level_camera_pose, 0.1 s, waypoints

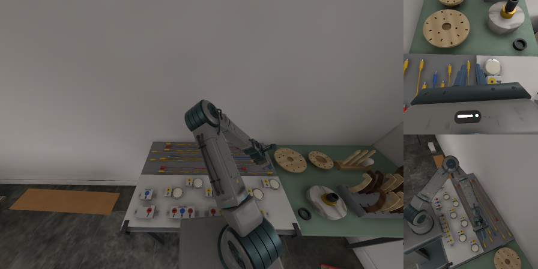R 397 680 446, 68 73 0, 7 -7 -100, 20. Base. Camera 784, 0 69 72, 100 0 0
R599670362568573500507493400020 B500500500

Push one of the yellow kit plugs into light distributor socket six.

R606680363573568498498500400020
